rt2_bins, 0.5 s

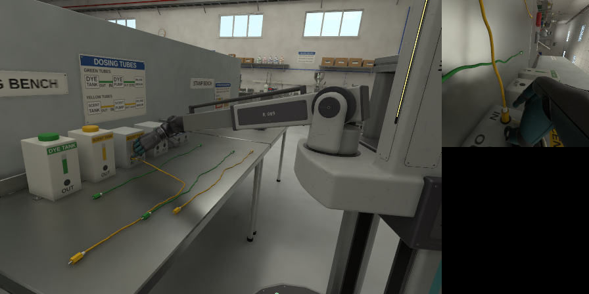R 808 -309 70, 76 -9 -64, 11 99 0, 19, tips 10 20 122, 15 72 123, 6 36 87, -9 32 78, -18 32 70. Base. Camera 319 750 443, 8 -96 -27, -99 -10 6

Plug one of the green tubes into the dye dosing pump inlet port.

0 58 148 161 128 128 128 211 132 131 128 128 128 128 128 128 128 128 128 128 128 128 128 128 128 128
